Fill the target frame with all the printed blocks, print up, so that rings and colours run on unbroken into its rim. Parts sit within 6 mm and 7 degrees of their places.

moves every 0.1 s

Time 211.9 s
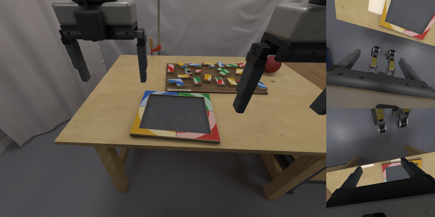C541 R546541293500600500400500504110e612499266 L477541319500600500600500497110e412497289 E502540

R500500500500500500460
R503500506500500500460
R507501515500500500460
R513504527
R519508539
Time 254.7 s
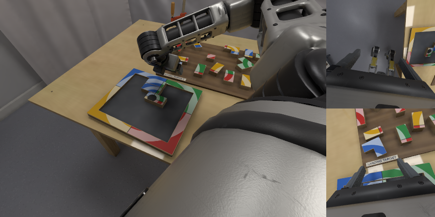C552 R512595377529576558589500455091e564529343 L420538273500600500570500571110e398494205 E454552

R549496534501499500500e546506479
R549497534
R549498534
R549499534500499499500
R549499534
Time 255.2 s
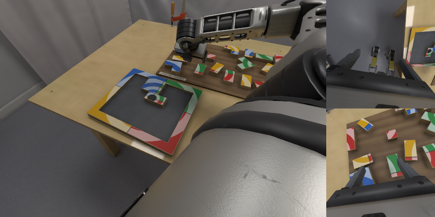C552 R538594395529576559590500457091e585533332 L420538273500600500570500571110e398494205 E454552

R549500534501499500500
R549501534
R549503533500499500500
R548503534
R548504534500499500500
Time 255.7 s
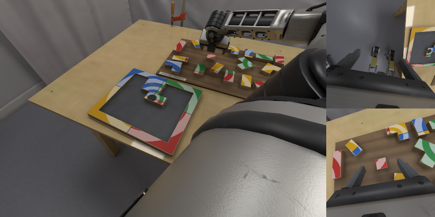C552 R565595413528576559591500458091e592536325 L420538273500600500570500571110e398494205 E454552

R547505534501499500500
R547506534501499500500
R546507533500499500500
R543507531500499500500
R533505525
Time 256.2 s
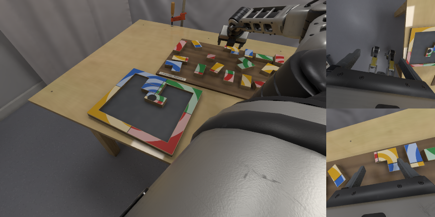C552 R588598429527576560591500459091e587535330 L420538273500600500570500571110e398494205 E454552

R522503517
R510502510
R503501504
hold
hold
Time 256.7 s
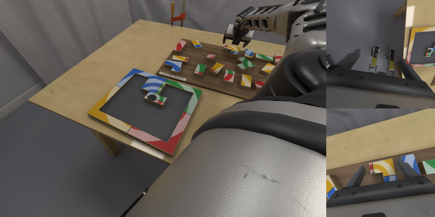C552 R597599435527575560592500460091e582535334 L420538273500600500570500571110e398494205 E454552

hold
R500509500501500500500
R500516500
R500517500
R500512500
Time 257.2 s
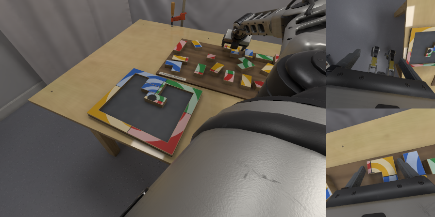C552 R597605435527575561592500460091e581536335 L420538273500600500570500571110e398494205 E454552

R499507500
hold
hold
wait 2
R501500500500500500460
R500500500500500500460
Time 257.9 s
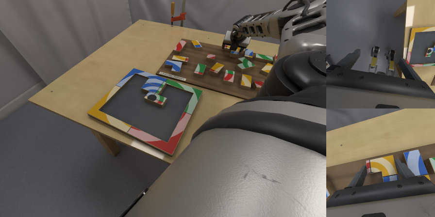C552 R596606436527575561592500460078e580537336 L420538273500600500570500571110e398494205 E454552

R500500500500500500460
R500500500500500500490
R500498500500500500490
R500485500500500500490
R498474499500499500500
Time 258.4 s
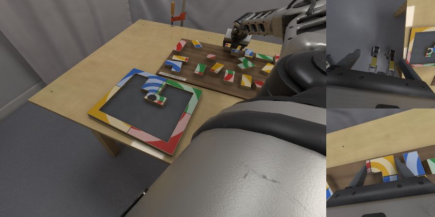C552 R596602435527575561592500460078e581536335 L420538273500600500570500571110e398494205 E454552

R490479493500493500500
R478490485500485500500
R463495475500474500500
R451494467500465500500
R445493462500461500500e529507465
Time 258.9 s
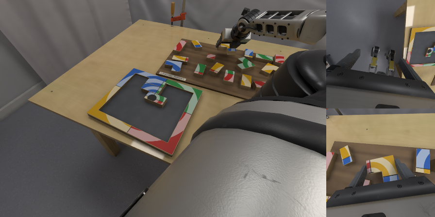C552 R579596424500575566600499501078e595535322 L420538273500600500570500571110e398494205 E454552

R443494461500460500500e522508470
R443496460499460501500e515508477
R444497459499461501500e510505484
R444498458499461500500e506506489
R445498457500460500500e502508495
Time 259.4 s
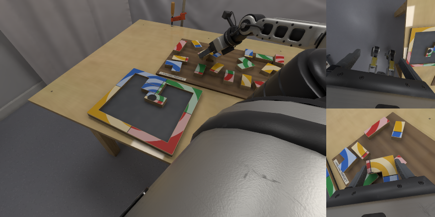C552 R550594402457575550575499566078e603539311 L420538273500600500570500571110e398494205 E454552

R446498456500460501500e499505501
R447500455499460501500e495503508
R447501455499460500500e491502514
R447501455500460500500e487498520
R449502454500460500500e484493524
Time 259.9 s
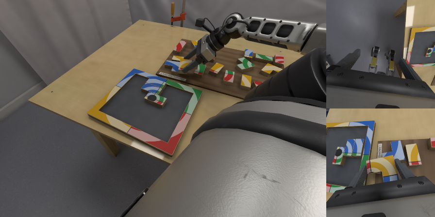C552 R522595379435575509512499599078e600541315 L420538273500600500570500571110e398494205 E454552

R451503454499461500500e479491528
R452503455499461500500e473486533
R453503456499461500500
R454506455499461500500
R455506456500462500500
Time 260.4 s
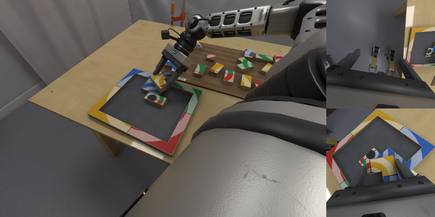C552 R497597355446575462443500582078e584533333 L420538273500600500570500571110e398494205 E454552

R458506458500464500500
R462505462500466501500
R471505471500474501500
R481504481500483500500
R491501491500492500500
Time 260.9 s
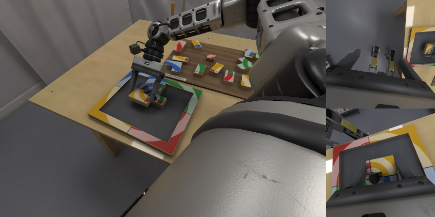C552 R481599339469575442411500546078e560529345 L420538273500600500570500571110e398494205 E454552

R497500498500497500500
hold
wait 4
R500499501
hold
hold
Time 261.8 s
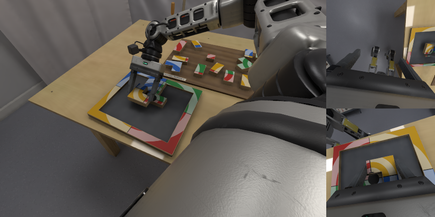C552 R481599339470575441411500546078e558529345 L420538273500600500570500571110e398494205 E454552

hold
R500502500
R499504500
R499507500
R500509500
R501510499
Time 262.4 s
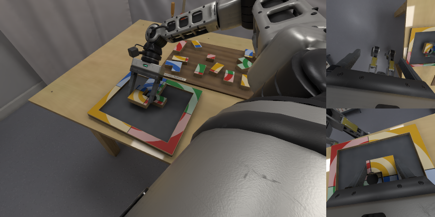C552 R481602339470575441411500546078e558530346 L420538273500600500570500571110e398494205 E454552

R500510499
R501508500
R502505502
R503504502
hold
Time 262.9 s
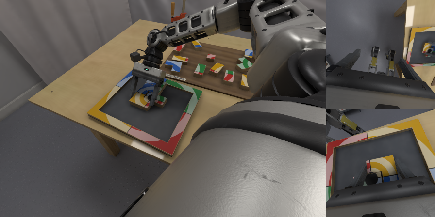C552 R481606339470575441411500546078e557532346 L420538273500600500570500571110e398494205 E454552

R500501500
hold
hold
R500501500500500500513
hold
hold
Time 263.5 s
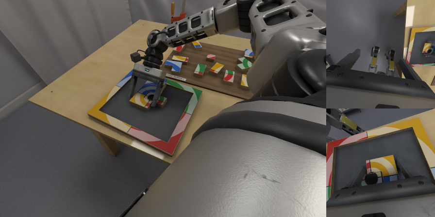C552 R482606339470575441411500546091e557532346 L420538273500600500570500571110e398494205 E454552

hold
R500491500
R500475500
R506471503500504500500
R516482507500510500500
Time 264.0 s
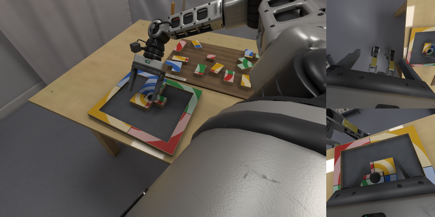C552 R483597340468575443413500549091e561530345 L420538273500600500570500571110e398494205 E454552

R531494514499518501500
R545497522498526501500
R554496527498531501500
R556496529499533502500
R556497529499534502500e551520450
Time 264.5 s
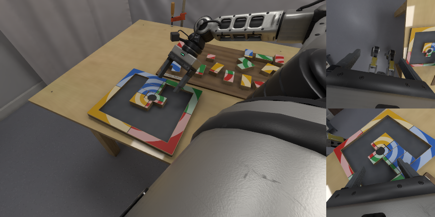C552 R509595353441573465449500586091e590535328 L420538273500600500570500571110e398494205 E454552

R557497529499533501500
R558498529499533502500
R559499530499533502500
R560499531500533501500e520509458
R560499531500533501500e515509462
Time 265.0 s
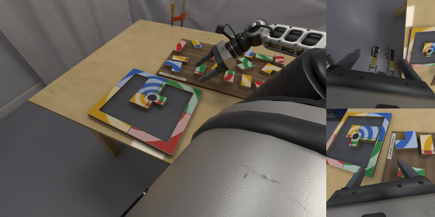C552 R540594369429571506509500600091e607542303 L420538273500600500570500571110e398494205 E454552

R560499531501534502500e511507467
R561500531501534502500e508503473
R563501530501533501500e506500478
R563501530501533501500e504500484
R564501530501533501500
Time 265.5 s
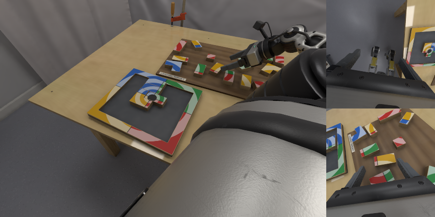C552 R573594385444568547565500576091e611544289 L420538273500600500570500571110e398494205 E454552

R564502529501533501500
R565503529502534501500
R565503528502534501500
R566504527502534500500e499488511
R566504527502534500500
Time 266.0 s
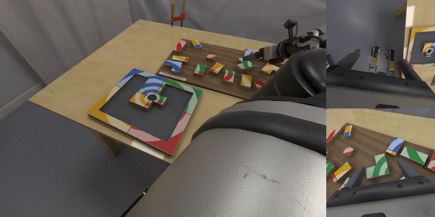C552 R609596400482566573597501524091e611540290 L420538273500600500570500571110e398494205 E454552

R566504527502533500500
R566505526502533499500
R564506524502533499500
R561507523502532499500
R552506519501527499500
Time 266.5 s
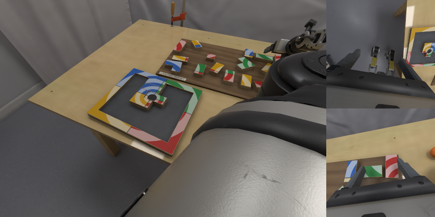C552 R640598411522563574596501471091e604532309 L420538273500600500570500571110e398494205 E454552

R537505514501519499500
R522501509501512499500
hold
R501501502
hold
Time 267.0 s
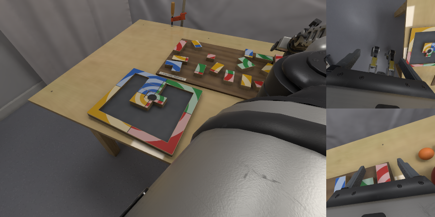C552 R651599415537562569588500452091e597535320 L420538273500600500570500571110e398494205 E454552

hold
hold
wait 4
R499500500500500500460
hold
hold
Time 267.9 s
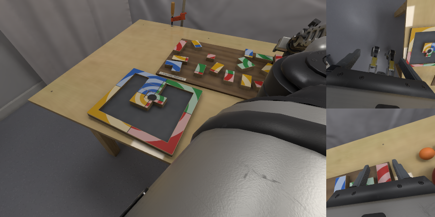C552 R651599415537562569588500453051e597535320 L420538273500600500570500571110e398494205 E454552

hold
hold
hold
Re498495504
hold
Re497495505
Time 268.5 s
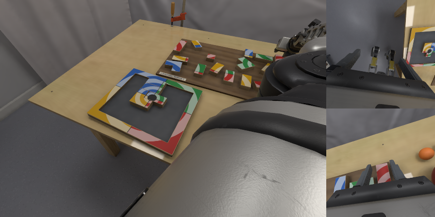C552 R651599415537562569588500452051e597534321 L420538273500600500570500571110e398494205 E454552

hold
hold
Re496497504 Le501500500
hold
hold
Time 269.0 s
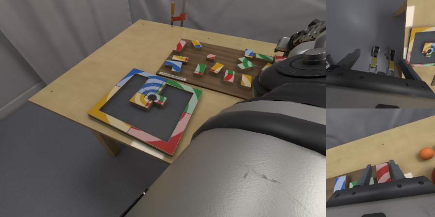C552 R651599415537562569588500452051e595533323 L420538273500600500570500571110e398494205 E454552

Re497498504 Le500500501
hold
R500500500
Re497498503 Le500500500
hold
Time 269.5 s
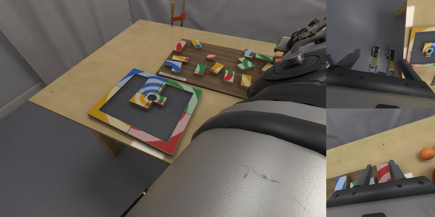C552 R651599415537562569588500452051e594532324 L420538273500600500570500571110e398494205 E454552

hold
Re497498503 Le500500500
hold
R501506499
R501512500
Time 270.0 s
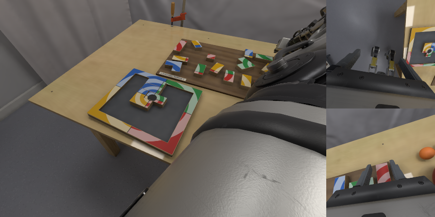C552 R651601415537562569588500452051e593532325 L420538273500600500570500571110e398494205 E454552

R500515500
R500512501
R501507500
hold
hold
